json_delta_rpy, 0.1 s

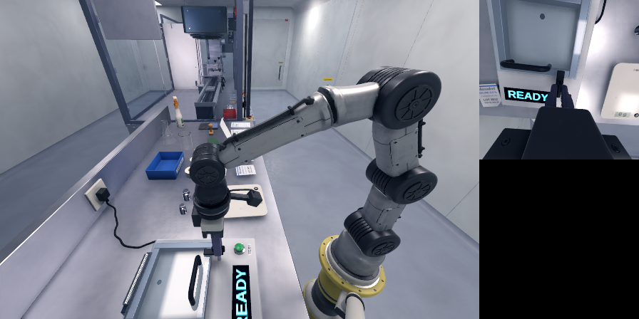R 258 295 125, 0 0 -100, 70 -71 0, 8. Camera 60 434 527, 57 -62 -54, -74 -68 0

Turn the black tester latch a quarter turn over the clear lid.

{"arm": {"grip": 0.06}}
